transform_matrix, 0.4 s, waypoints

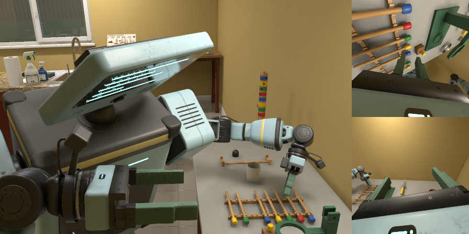R 453 -39 487, 51 85 -7, 85 -49 19, 110. L 233 587 103, 16 -59 -79, 50 -64 58, 27. Base. Camera 747 -262 732, -75 56 -34, 61 79 -3
right matrix: -0.131 0.847 0.514 0.453 0.159 -0.494 0.855 -0.039 0.979 0.194 -0.070 0.487; gripper: 0.110
left matrix: 0.849 0.505 0.155 0.233 0.489 -0.641 -0.592 0.587 -0.199 0.578 -0.791 0.103; gripper: 0.027
base: 0.000 0.000 0.000

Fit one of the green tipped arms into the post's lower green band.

left matrix: 0.953 0.258 -0.160 0.214 0.168 -0.886 -0.432 0.593 -0.253 0.385 -0.888 0.087
